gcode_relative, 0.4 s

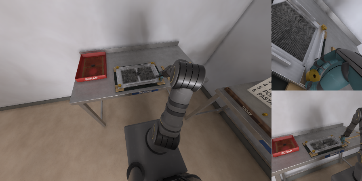R 509 -182 33, 0 1 -100, 97 -24 -1, 22, tips 13 23 104, 20 56 105, 5 59 105. Base. Head -12 54. Camera 11 143 630, 57 -12 -81, -20 -98 0

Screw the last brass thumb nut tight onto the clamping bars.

G91 G1 X0.4 Y-0.2 Z-0.8 A-0.1 B0.2 C-28.6 S5.7
M100 (thumb) 1.8 5.1 -1.6
M100 (index) 0.0 -4.2 -0.9
M100 (middle) 0.0 -3.7 -1.1
